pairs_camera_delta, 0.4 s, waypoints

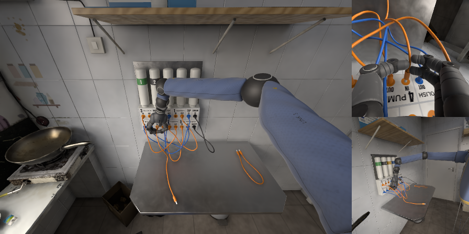R -138 108 908, -23 77 60, -97 -12 -23, 1, tips 0 -14 159, 15 10 160, -15 8 160. Base. Head 7 31. Camera 773, 0 -86 -52

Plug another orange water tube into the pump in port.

position x=-4 y=+2 z=+15 rotation rx=-0.1 ry=-0.1 rz=+0.0 thumb thumb_x=+0 thumb_y=+4 thumb_z=-2 index index_x=+0 index_y=-2 index_z=-2 middle middle_x=+0 middle_y=-3 middle_z=-1 | base forward=+0 left=+0 turn_left=+0.0 | head pan=-0.9 tilt=+0.7
